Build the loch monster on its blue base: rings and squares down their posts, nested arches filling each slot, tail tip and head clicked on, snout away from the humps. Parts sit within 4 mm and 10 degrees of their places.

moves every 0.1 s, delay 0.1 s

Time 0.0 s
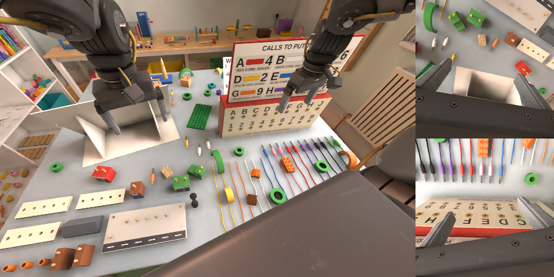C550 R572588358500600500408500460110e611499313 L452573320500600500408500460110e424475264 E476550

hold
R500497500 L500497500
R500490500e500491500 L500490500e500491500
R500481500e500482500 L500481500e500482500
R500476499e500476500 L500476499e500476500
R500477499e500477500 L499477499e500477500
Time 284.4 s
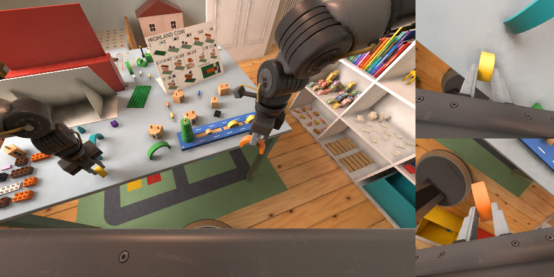C555 R532599316500600500541500591024e588504313 L387645311500600500560500580024e346547276 E500555

R554500500500503500500 L516447502499506500500e503474503
R554500500500503500500 L533459507499517500500e516472524
R547500500500502499500 L549476511499526500500e530469543
R538500501500502499500 L558489513499530500500e540474553
R525500501 L562497514500532500500e546482555
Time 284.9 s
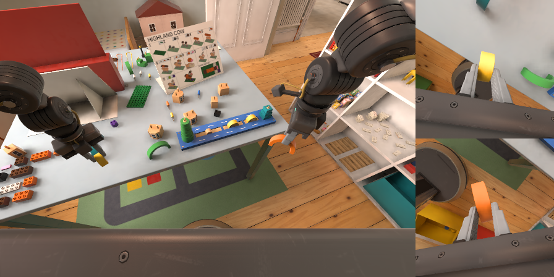C555 R558599317500600500545500589024e612507303 L401622314500600500578500562024e350533283 E500555

L562500513500532500500e548490552
R502500499 L562501513500532499500e552493548
L562500513500531499500
L562500513500531499500
L562500513500531500500
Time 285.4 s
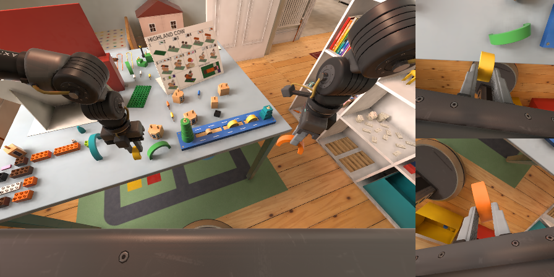C555 R563599316500600500546500589024e618509299 L430622320500600500599500516024e377527309 E500555

L562499514500532500500
L561500513501531499500e559495522
L561500514501532499500e559496518
L561499515501533499500e559498514
L559499518500534500500e558499510
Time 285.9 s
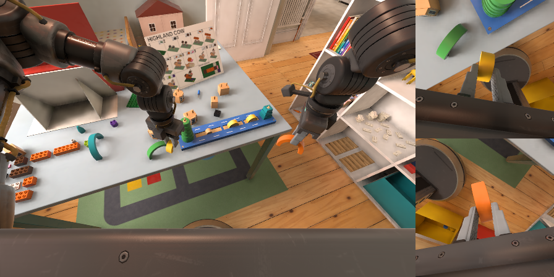C555 R563599316500600500546500589024e617508299 L461622327500600500592500461024e407525323 E500555

L558500524500536500500e558499506
L553500532500534499500e554502503
L544500541501527499500e547506501
L533501550501522499500
L521505556501520500500
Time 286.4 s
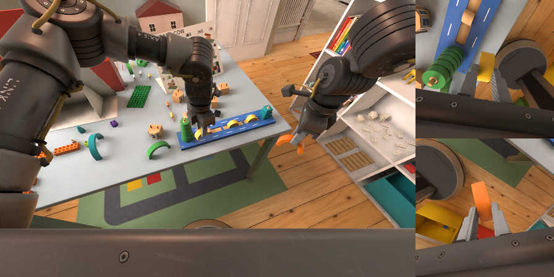C555 R563599317500600500546500589024e617509299 L491622344500600499552500415024e435527326 E500555

L512515551501517500500
L506528536501511500500
L502536520
L499536509
L498527503
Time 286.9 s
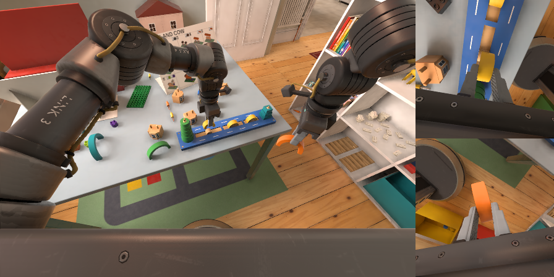C555 R563599316500600500546500589024e617509299 L497634362500600499533499406024e453536325 E500555

L498514500
hold
L499500500
hold
hold
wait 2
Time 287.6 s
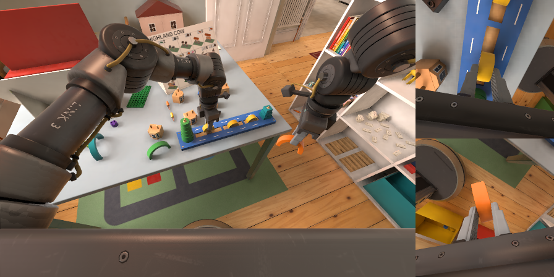C555 R563599316500600500546500589024e617509299 L496639362500600500534500406024e454542326 E500555

R501499500
hold
hold
hold
L501508500
L502515500500501499500
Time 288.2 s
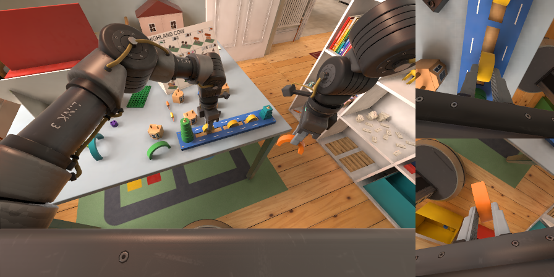C555 R563599317500600500546500589024e617509299 L496639362500600500534500406024e453542326 E500555

L501517500e500516501
L500513500e499514501
L499507500e498511500
Le500503501
R500500500 L500500500
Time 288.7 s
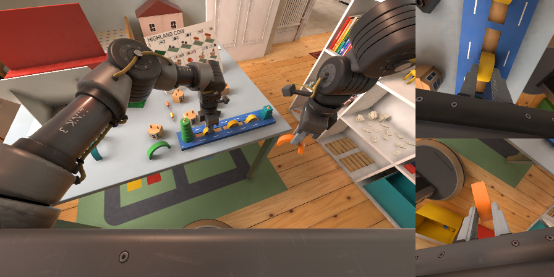C555 R563599317500600500546500589024e618509298 L496645362501600500533500406024e454548326 E500555

hold
hold
L500500500500500500512
hold
hold
hold
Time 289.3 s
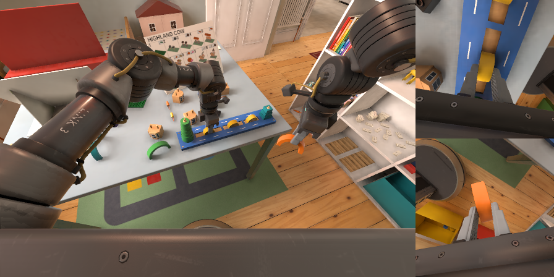C555 R563599317500600500546500589024e618509299 L497645362501600500533500406024e454548326 E500555

hold
hold
L499490500
L499473500
L500455500
L501442499
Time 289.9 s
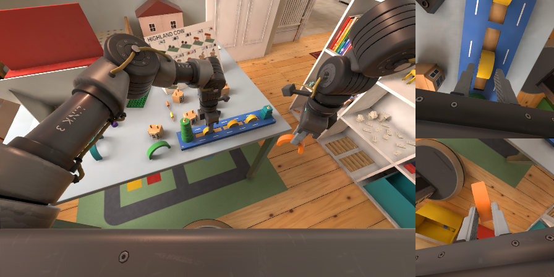C555 R563599317500600500546500589024e617509298 L496643362501600500533500406036e453544326 E500555

L494437496
L485439490500501500500
R491502505501498500500 L472452480499504500500
R477506515501493500500 L458468470499507500500
R462510526502487499500e461501530 L447482464499508500500
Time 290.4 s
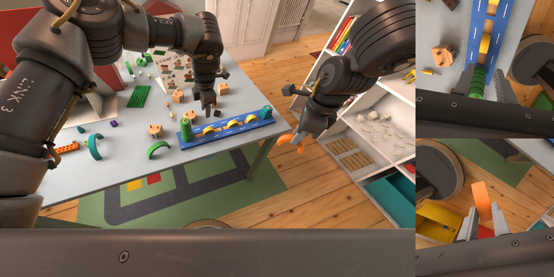C555 R562599317500600500545500589024e616509300 L491612359501600501531501405036e442523325 E500555

R451513534503483499500e449501534 L443489463499508500500
R447515537504481499500 L443491462499508500500
R446516537504480500500 L445491461499508501500
R446516537504480500500 L446490460499508501500
R445516538504480500500 L445490461499508501500
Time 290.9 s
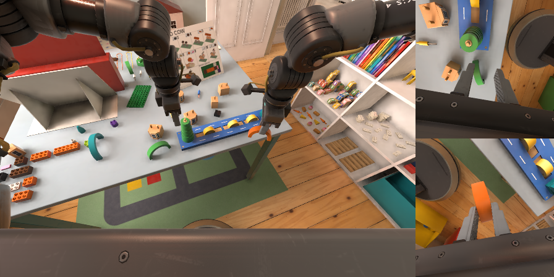C555 R539606333501600504518496598024e593511315 L465605340501600501518501402036e410514320 E500555

R444515538505480501500e445513518 L444491461499508500500
R444515538505480501500e446512513 L444491462499508500500
R445517538504480501500 L449491465499507500500
R446519537504480501500 L459493470499506501500
R455525532504483501500 L474496480499504501500e475496480
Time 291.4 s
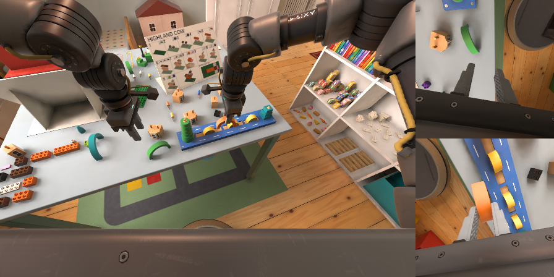C555 R511614352498599510483490598024e564518324 L437600321501600501504501400036e381511306 E500555

R469535523503489501500 L488499491
R484541513502494501500
R494540506
R499530502
R500515500
